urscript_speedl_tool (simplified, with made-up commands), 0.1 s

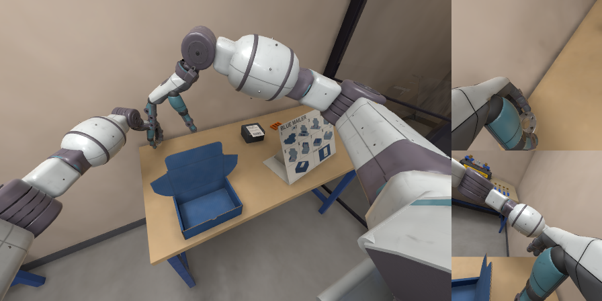R -179 302 462, 1 100 -1, -99 1 13, 118, tips 21 -12 152, 30 126 155, 6 127 155. L -391 578 719, 0 100 0, -9 0 -100, 47, tips 22 -22 153, 31 -88 155, 6 -90 155. Base. Head -25 42. Camera 664, 0 67 74, 100 0 0

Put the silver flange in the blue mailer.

right: speedl(in_tool([0.000, 0.000, 0.000, 0.00, 0.00, 0.00]), a=5)
right: rq_move(1)
right: set_thumb([0.000, 0.000, 0.000])
right: set_index([0.000, 0.000, 0.000])
right: set_middle([0.000, 0.000, 0.000])
left: speedl(in_tool([-0.002, 0.212, -0.083, 0.00, 0.00, 0.26]), a=5)
left: rq_move(187)
left: set_thumb([0.000, 0.000, 0.000])
left: set_index([0.000, 0.000, 0.000])
left: set_middle([0.000, 0.000, 0.000])
set_base([0.000, 0.000, 0.00])
set_head([0.00, 0.00])
